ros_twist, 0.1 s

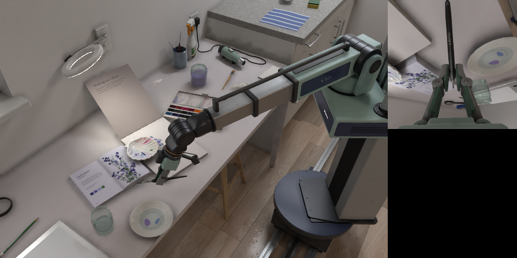R 769 355 83, 37 8 -93, -21 98 0, 12. Base. Camera 626 1159 1056, 2 -74 -67, -100 -2 -1

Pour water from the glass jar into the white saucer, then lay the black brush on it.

twist: {linear: {x: 0.014, y: 0.227, z: -0.029}, angular: {x: -0.10, y: 0.19, z: 0.54}}
gripper: {position: 0.000}
cmd_vel: {linear: {x: 0.000, y: 0.000}, angular: {z: 0.00}}
